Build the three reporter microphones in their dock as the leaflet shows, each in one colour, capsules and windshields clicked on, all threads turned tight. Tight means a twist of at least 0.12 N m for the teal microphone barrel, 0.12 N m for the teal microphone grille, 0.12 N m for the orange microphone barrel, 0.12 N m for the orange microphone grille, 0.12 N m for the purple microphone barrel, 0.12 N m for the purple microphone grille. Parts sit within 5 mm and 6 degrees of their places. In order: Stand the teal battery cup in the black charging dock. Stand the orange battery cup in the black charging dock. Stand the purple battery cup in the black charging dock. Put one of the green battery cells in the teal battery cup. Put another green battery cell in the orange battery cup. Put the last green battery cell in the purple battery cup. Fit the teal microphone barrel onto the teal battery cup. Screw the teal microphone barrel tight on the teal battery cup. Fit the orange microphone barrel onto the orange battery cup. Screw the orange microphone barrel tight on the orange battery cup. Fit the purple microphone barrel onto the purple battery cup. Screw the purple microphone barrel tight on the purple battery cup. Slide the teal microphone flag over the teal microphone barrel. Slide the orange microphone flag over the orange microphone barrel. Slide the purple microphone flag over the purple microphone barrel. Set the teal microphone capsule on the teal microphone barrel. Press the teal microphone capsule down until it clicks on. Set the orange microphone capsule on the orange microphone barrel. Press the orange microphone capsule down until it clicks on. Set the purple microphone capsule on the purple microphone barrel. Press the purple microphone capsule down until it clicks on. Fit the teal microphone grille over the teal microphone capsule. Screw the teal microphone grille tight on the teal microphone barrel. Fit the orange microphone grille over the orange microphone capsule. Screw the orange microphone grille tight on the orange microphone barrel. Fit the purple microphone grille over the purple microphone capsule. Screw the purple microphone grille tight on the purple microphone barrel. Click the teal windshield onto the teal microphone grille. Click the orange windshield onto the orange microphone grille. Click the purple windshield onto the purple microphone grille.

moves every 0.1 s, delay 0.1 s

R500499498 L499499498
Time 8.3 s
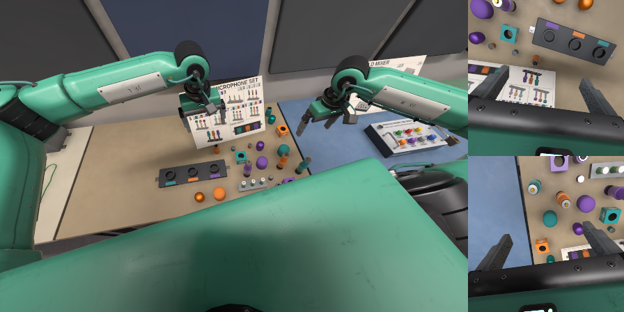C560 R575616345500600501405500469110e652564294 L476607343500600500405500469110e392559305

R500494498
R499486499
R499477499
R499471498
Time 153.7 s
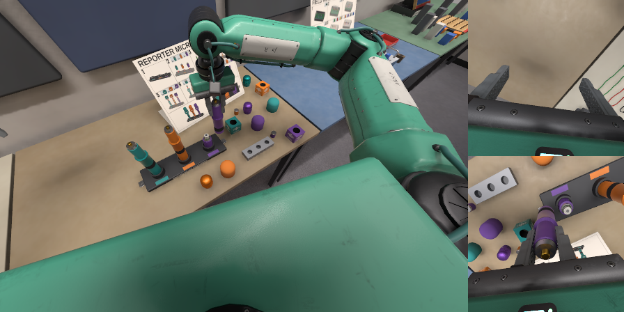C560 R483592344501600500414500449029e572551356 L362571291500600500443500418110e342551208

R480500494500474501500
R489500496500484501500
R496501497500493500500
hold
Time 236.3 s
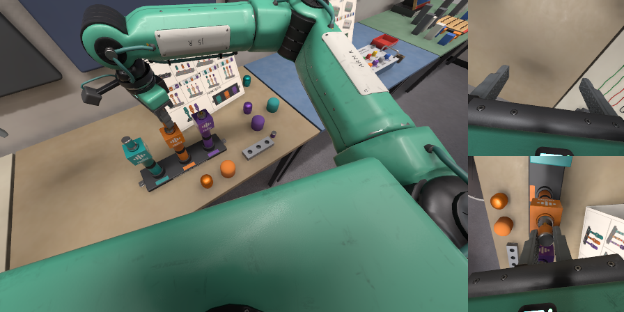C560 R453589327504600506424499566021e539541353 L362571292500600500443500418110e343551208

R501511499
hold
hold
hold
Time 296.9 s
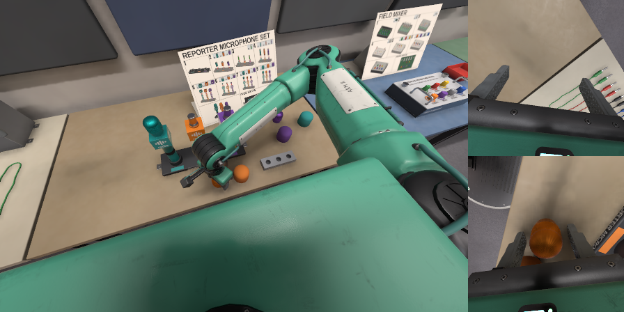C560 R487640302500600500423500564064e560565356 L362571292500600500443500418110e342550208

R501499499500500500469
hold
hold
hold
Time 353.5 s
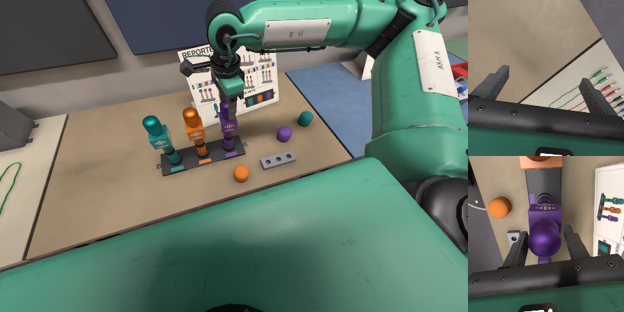C560 R496591342500600501433499574053e589539351 L362571292500600500443500418110e342550208

R502499499500448500500
R502499499500449500500e499506501
R501499500500449500500
R501499499500449499500
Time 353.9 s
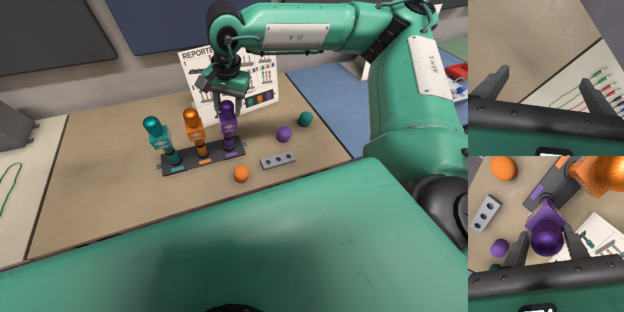C560 R496591342499600501400499505053e589542352 L362572292500600500443500418110e342550208

R501499499500449499500e498504501
R501499499500451500500
R501499499499462500500
R502499499500476500500
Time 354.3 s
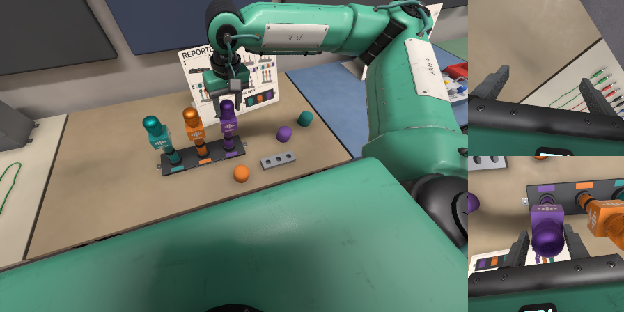C560 R496590342500600500417500445053e589544352 L362571292500600500443500418110e342550208

R501499500500488500500
hold
R501500499
hold
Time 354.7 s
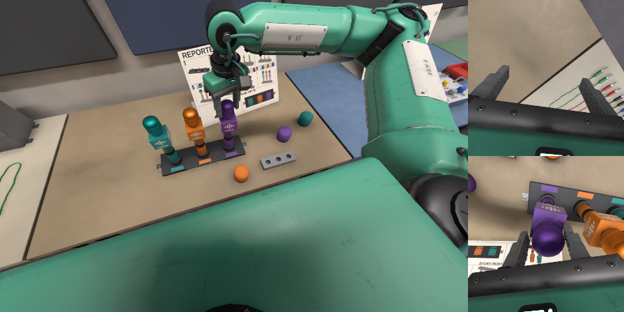C560 R496590342500600500421500439053e588544352 L362571292500600500443500418110e342550208

hold
hold
R502499499500500500479
hold
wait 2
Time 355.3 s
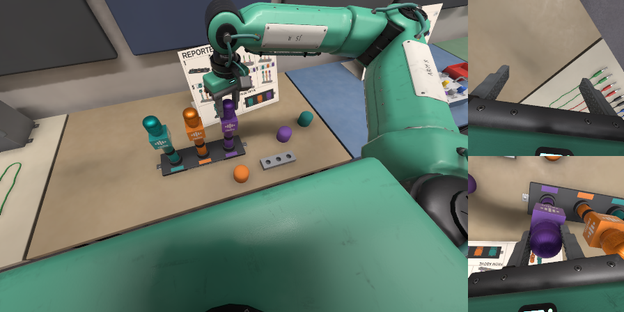C560 R496590342500600500421500439043e589544352 L362571292500600500443500418110e342550208

R501501500500505500500
R501504500500512500500
R501506500501523500500
R502506500501537500500e500498500
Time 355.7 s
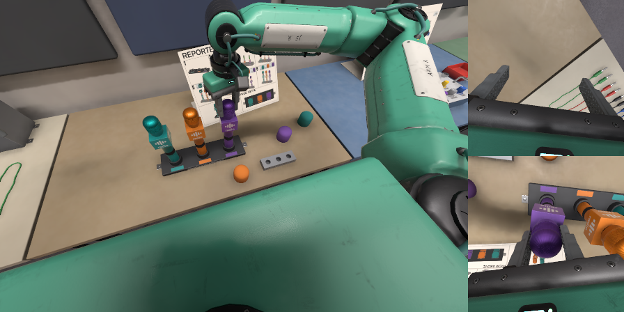C560 R496591342500600500413500450043e588544352 L362571292500600500443500418110e342550208

R502507500501546500500e501494499
R502507501501549500500
R502507501501549500500
R502508501501549500500
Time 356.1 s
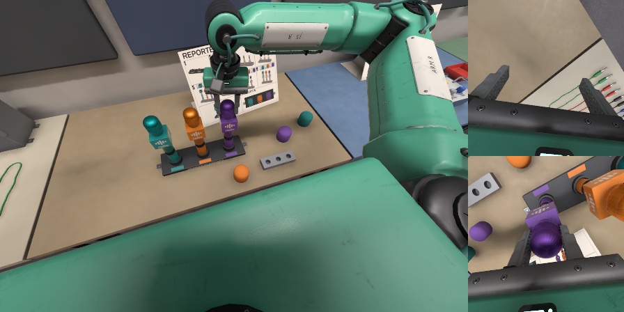C560 R496591342500600500401500516043e589541352 L362571292500600500443500418110e342550209

R503508501501549500500
R503508501501549500500e500496499
R502509501501549500500
R502509501501548500500
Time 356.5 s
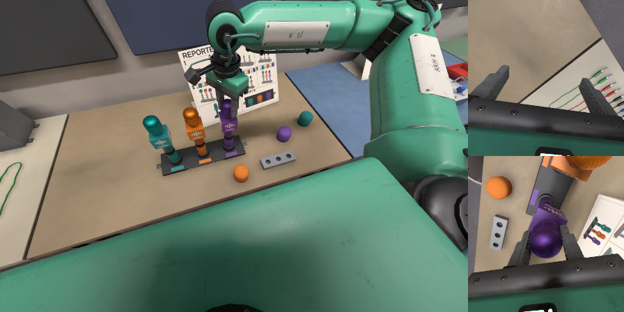C560 R496591342499600500444500583043e589539352 L362571292500600500443500418110e342550209

R502510501501548500500
R502510501501549500500
R502510501501549500500e499497500
R502511501501549500500e500494499
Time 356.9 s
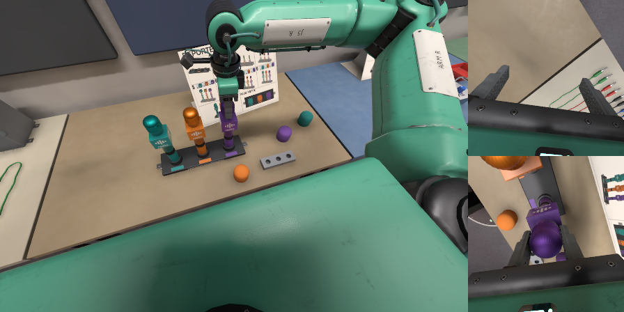C560 R496591342499600500505500600043e589537352 L362571292500600500443500418110e342550209

R503511501501549500500e500497499
R503511501501549500500
R502512501501543500500
R502513501501531499500
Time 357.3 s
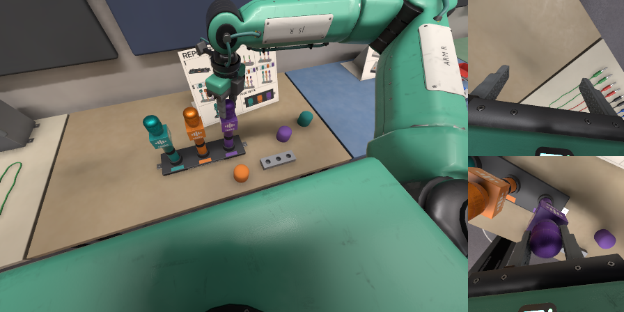C560 R496591342499600499570501572043e589535351 L362571292500600500443500418110e342550209

R503513501501522499500
R503514501501520499500
R503514501501522499500
R503515501501525499500
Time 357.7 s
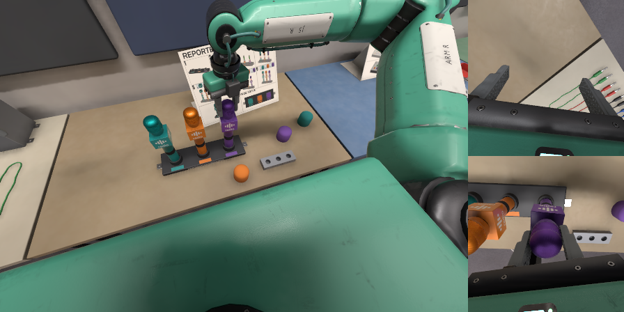C560 R496591342499600500592501539043e589534351 L362571292500600500443500418110e342550209

R503515501501527499500e499501501
R503516501501528499500e499500501
R504516501501528499500e499501501
R504516501500528499500e499502501
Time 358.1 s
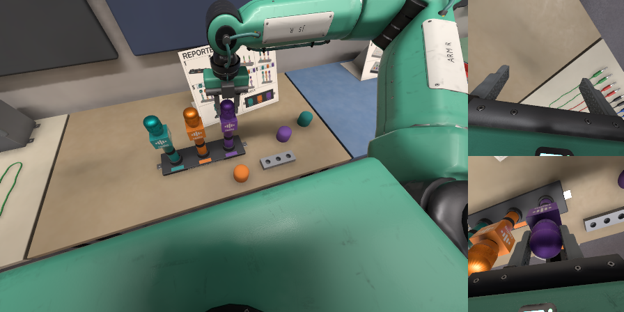C560 R496592342499600500600501504043e589532351 L362571292500600500443500418110e342550209

R503517501500528499500e499502501
R503517501500528499500
R503517501500524500500
R501500501500495500500
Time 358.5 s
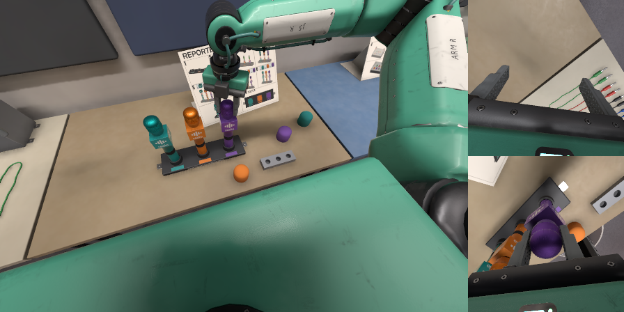C560 R496591343499600501594501465043e589530350 L362571292500600500443500418110e342550210

hold
hold
L501499497
hold
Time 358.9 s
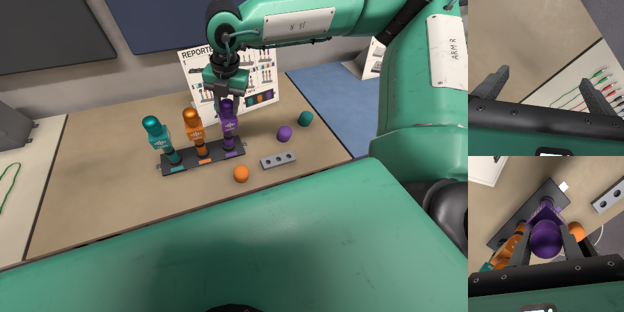C560 R496591342499600500596501473043e589530349 L362571292500600499443500418110e342550208

hold
hold
R502500500500500500521
hold
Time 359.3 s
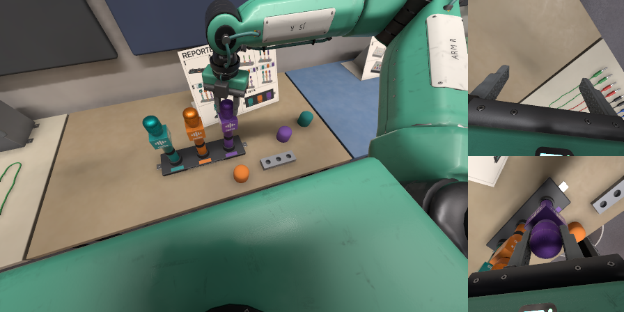C560 R496591342499600500596501473043e589531349 L362571292500600500443500418110e342550208

R501500499
hold
R501498499
R501491499
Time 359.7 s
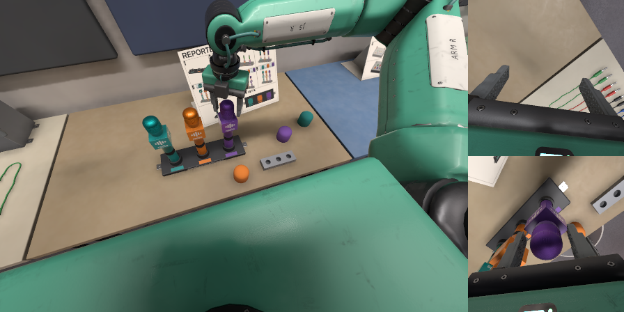C560 R496591342500600501596501473064e589530349 L362571291500600500443500418110e342550208

R502481499
R502469499
R504461500500501501514
R513468503
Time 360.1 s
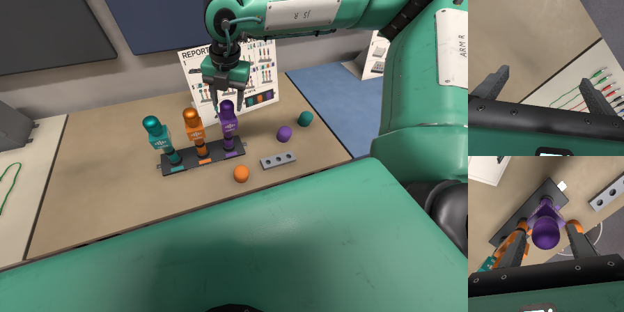C560 R496579342499600501596501473067e590525348 L362571291500600500443500418110e342550208

R523480508500501500500
R535493514500502500500e531502488
R544503518500503500500
R546514518
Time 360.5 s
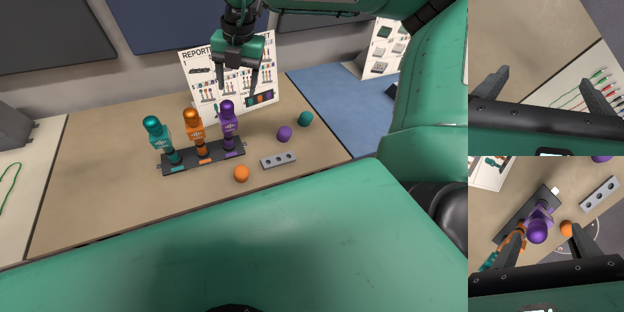C560 R510575348499600501595501470078e604526342 L362571292500600500443500418110e342550208

R543523517500502500500
R541526517500503500500
R541527517
R541528517500502500500
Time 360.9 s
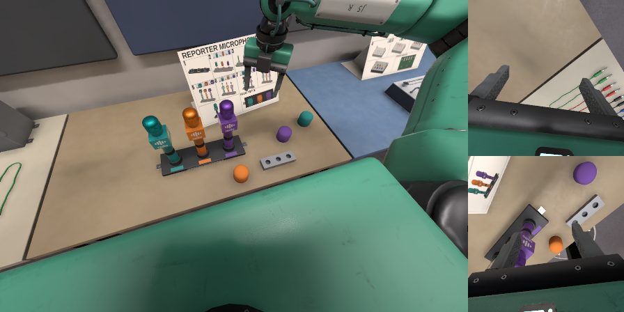C560 R526584355499600501594501467078e619536335 L362571292500600500443500418110e342550208

R541528516500502500500e527517481
R541528516500502500500e525514480
R540527516500503500500 L501499499
R540527517
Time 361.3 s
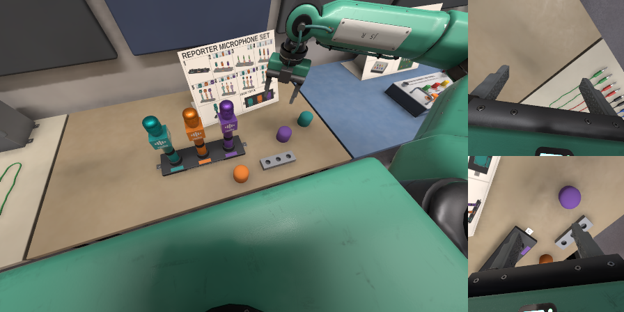C560 R543597363499600500593501464078e631543326 L362571292500600500443500418110e342550208

R541527517501502499500
R541527516501503500500
R540527516
R540527516500502500500
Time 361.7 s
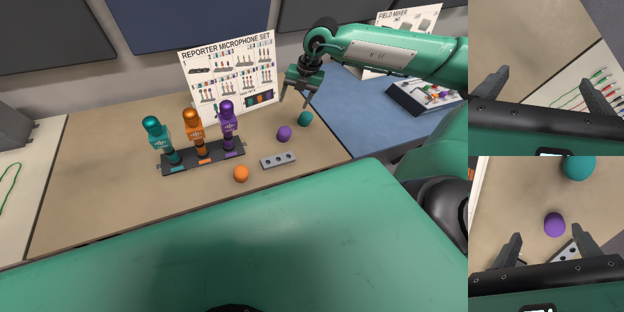C560 R561609371499600500592501460078e640550318 L362571292500600500443500418110e342550208

R539527516500503499500
R536525515
R532521513501502500500e505503492
R523515509e503500495
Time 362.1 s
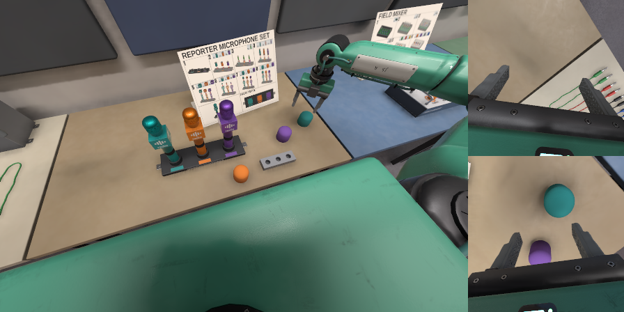C560 R577621378499600500591501458078e643553312 L362571292500600500443500418110e342550208

R514508505
R506503502
hold
hold
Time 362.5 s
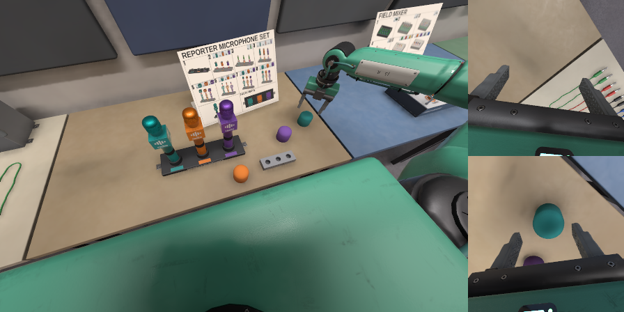C560 R582624381499600500590501457078e644553312 L362571292500600500443500418110e342550208

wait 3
R499499499
R498499499
hold
hold
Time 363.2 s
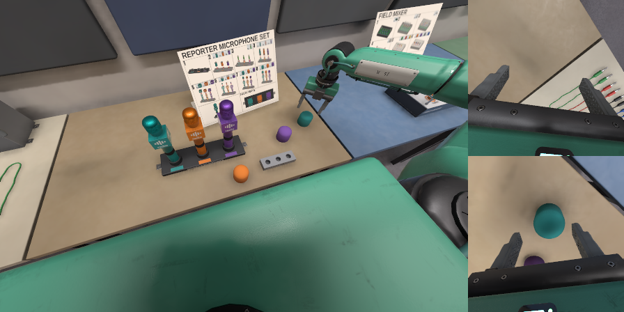C560 R582624381499600501590501457078e644553312 L362571292500600500443500418110e342550208

hold
R503505497500500499500
R505512496
R504518497
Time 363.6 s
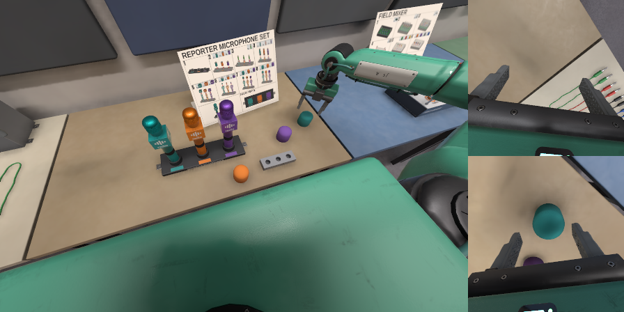C560 R583628380500600501590500457078e644553312 L362571292500600500443500418110e342550208

R502522498
R500524499
R500523499
R501516499
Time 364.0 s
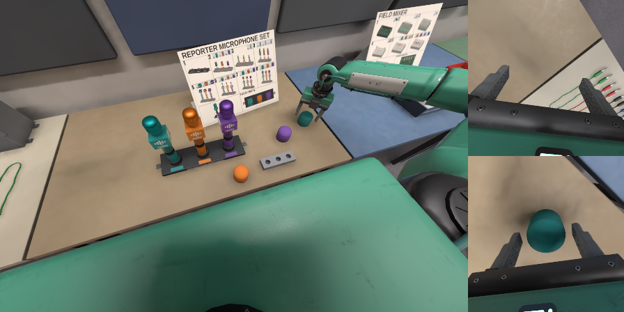C560 R583638380500600500590500457078e643555313 L362571292500600499443500418110e342550208

R501508499
R500502499500500500500
hold
hold
R500499499500500500469
